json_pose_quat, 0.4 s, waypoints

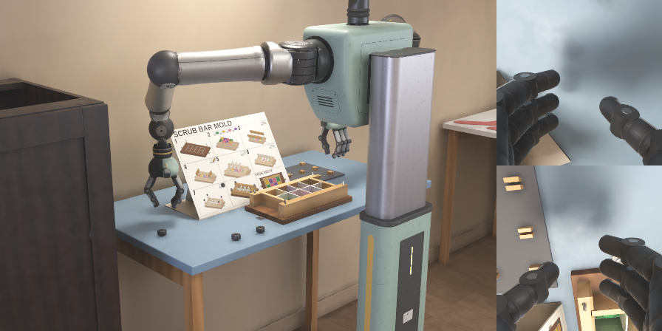R 346 -246 970, -3 -1 -100, -100 2 3, 36, tips 0 -28 145, 23 26 147, 0 26 146, -23 26 147. L 455 414 911, -1 -1 -100, 54 84 -1, 36, tips 0 28 145, 23 -26 146, 0 -26 146, -23 -26 146. Base. Camera -1256 1611 1638, 71 -64 -28, -67 -74 -1
{"right": {"position": [0.346, -0.246, 0.970], "rotation": [0.013, 0.699, -0.715, -0.008], "gripper": 0.036, "thumb": [0.000, -0.028, 0.145], "index": [0.023, 0.026, 0.147], "middle": [0.000, 0.026, 0.146], "ring": [-0.023, 0.026, 0.147]}, "left": {"position": [0.455, 0.414, 0.911], "rotation": [0.002, -0.280, -0.960, 0.004], "gripper": 0.036, "thumb": [0.000, 0.028, 0.145], "index": [0.023, -0.026, 0.146], "middle": [0.000, -0.026, 0.146], "ring": [-0.023, -0.026, 0.146]}, "base": [0.000, 0.000, 0.000]}

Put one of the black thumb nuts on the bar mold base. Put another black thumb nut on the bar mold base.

{"right": {"position": [0.366, -0.299, 0.969], "rotation": [-0.002, 0.699, -0.715, 0.002], "thumb": [0.000, -0.027, 0.145], "ring": [-0.023, 0.025, 0.147]}, "left": {"gripper": 0.037}}
